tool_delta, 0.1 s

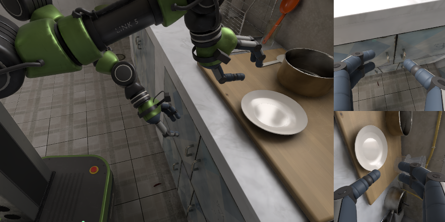R 199 277 425, 81 55 21, 53 -84 14, 31, tips 0 -25 145, 12 23 146, -12 23 146. L 43 542 472, 70 70 9, 3 9 -100, 50, tips 0 34 145, 12 -33 146, -12 -33 146. Camera 924, 2 71 70, 100 -3 0

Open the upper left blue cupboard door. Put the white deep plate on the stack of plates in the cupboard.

R501476516500500500501t500500500i500500500m500500500 L479502520500500500501t500500500i500500500m500500500
